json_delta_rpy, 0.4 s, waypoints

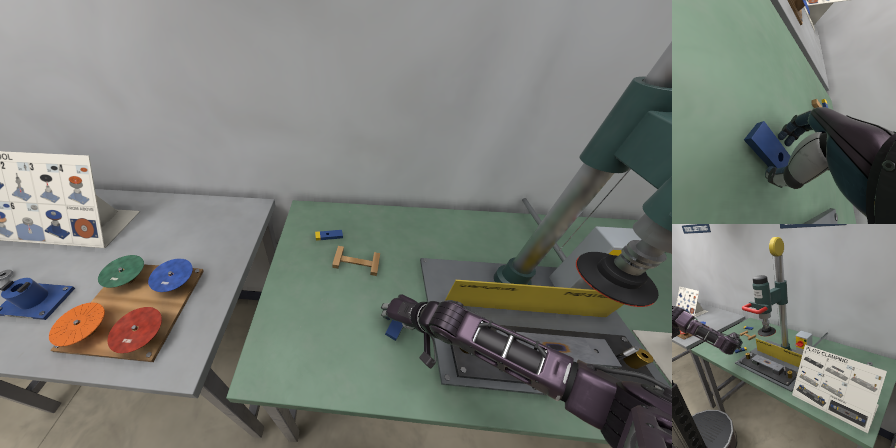R 450 -197 7, 24 -20 -95, 62 78 0, 39, tips 13 15 104, 20 67 105, 6 66 105, -8 34 55, -18 33 50. Base. Camera 133 -9 668, 72 -6 -69, -8 -100 0

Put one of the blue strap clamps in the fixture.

{"arm": {"position": {"x": 0.0, "y": 0.0, "z": -6.0}, "rotation": {"roll": 0.0, "pitch": 0.2, "yaw": -0.8}, "grip": 0.42, "thumb": {"thumb_x": 0.1, "thumb_y": 0.2, "thumb_z": 0.4}, "index": {"index_x": 0.0, "index_y": -2.6, "index_z": 0.4}, "middle": {"middle_x": 0.0, "middle_y": -2.5, "middle_z": 0.4}, "ring": {"ring_x": -0.1, "ring_y": -0.5, "ring_z": 0.5}, "little": {"little_x": 0.5, "little_y": 0.2, "little_z": 0.7}}, "base": {"forward": 0.1, "left": 0.2, "turn_left": 0.0}}
